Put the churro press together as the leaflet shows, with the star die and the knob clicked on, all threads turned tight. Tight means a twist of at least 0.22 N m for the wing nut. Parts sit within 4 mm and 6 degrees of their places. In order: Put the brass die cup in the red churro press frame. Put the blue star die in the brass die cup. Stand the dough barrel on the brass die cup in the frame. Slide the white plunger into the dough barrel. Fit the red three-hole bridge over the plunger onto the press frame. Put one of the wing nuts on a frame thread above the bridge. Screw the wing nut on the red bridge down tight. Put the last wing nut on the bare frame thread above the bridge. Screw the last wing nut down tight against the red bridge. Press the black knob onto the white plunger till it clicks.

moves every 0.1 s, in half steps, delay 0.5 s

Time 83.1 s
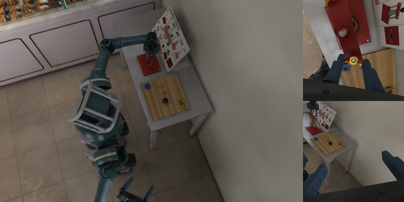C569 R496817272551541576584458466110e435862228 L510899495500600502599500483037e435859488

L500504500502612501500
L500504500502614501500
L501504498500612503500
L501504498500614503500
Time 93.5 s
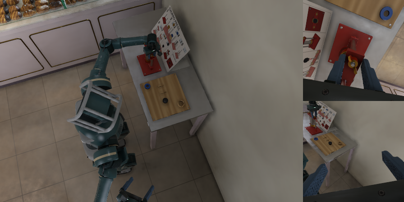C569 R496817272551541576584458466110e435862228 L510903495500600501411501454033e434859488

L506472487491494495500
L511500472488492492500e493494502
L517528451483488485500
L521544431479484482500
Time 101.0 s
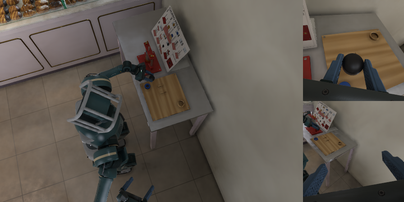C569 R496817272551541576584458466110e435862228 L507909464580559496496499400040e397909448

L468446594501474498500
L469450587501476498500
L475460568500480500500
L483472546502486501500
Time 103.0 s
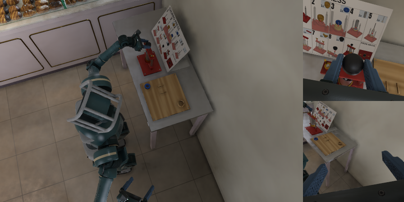C569 R496817272551541576584458466110e435862228 L505887510576559527534499406040e407896469

hold
L500514500
L500526500
L500536500
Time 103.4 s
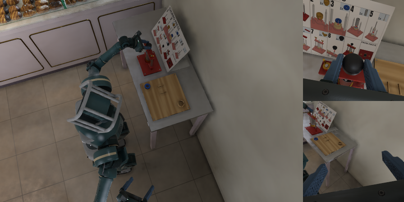C569 R496817272551541576584458466110e435862228 L505890510576559527534499406040e406898467

L500544500
L500550500
L502552501495500509500
hold
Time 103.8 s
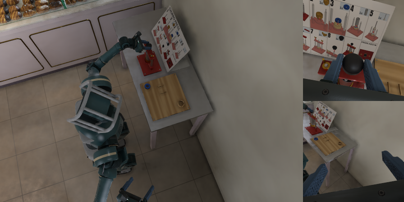C569 R496817271551540576584458466110e435862228 L505891510577557528534500406040e406899466

L500548503
L500534503
L500520503
L502510501
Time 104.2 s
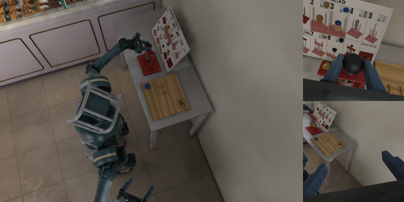C569 R496817271551540576584458466110e435862228 L505891510579554529535501406040e405900464

L500504500
hold
hold
L500502500499500502518
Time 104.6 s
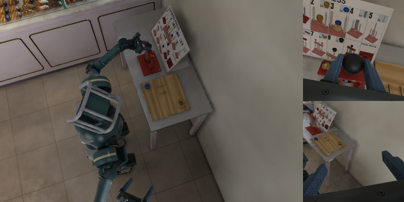C569 R496817271551541576584458466110e435862228 L505891510577557529535500406040e405899465

hold
hold
hold
L498500499
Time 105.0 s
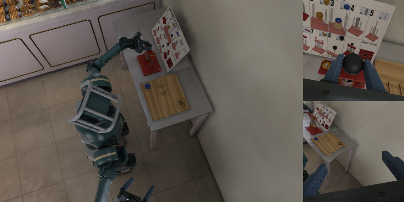C569 R496817272551541576584458466110e435862228 L505891510576558528535500406040e406898466

L484498494
L465494488
L445486481501500498500
L429480475
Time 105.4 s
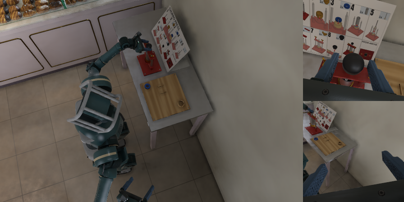C569 R496817272551541576584458466110e435862228 L505891510576559528535500406058e406898467

L425476474
L426472475
L442478481
L461484487
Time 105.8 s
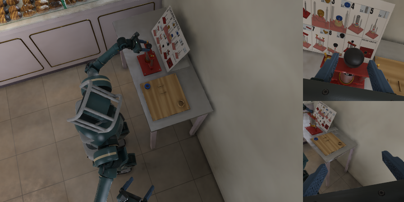C569 R496817272551541576584458466110e435862228 L498890508576558528535500406058e401900463

L481492494
hold
hold
hold
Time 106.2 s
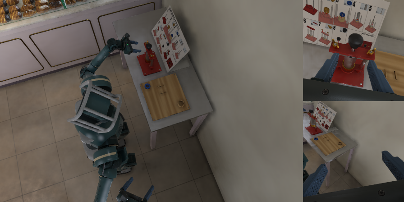C569 R496817272551541576584458466110e435862228 L482884503576558528535500406058e394902457

hold
hold
hold
hold
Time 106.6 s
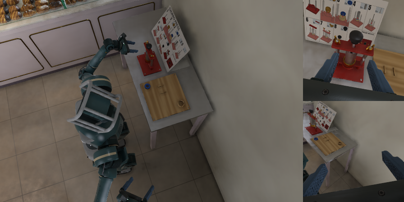C569 R496817272551541576584458466110e435862228 L480883502576558528535500406058e393902456

hold
hold
hold
hold
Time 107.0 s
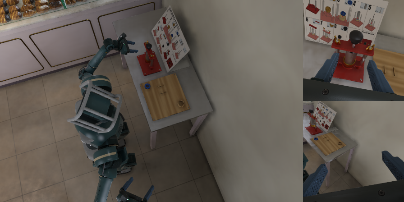C569 R496817272551541576584458466110e435862228 L480884502576558528535500406058e393902456

hold
hold
hold
hold
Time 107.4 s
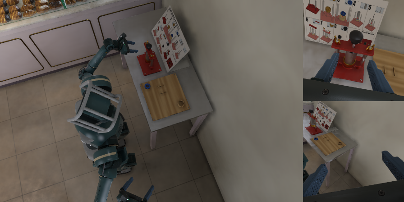C569 R496817272551541576584458466110e435862228 L480884502576558528535500406058e393902456

done
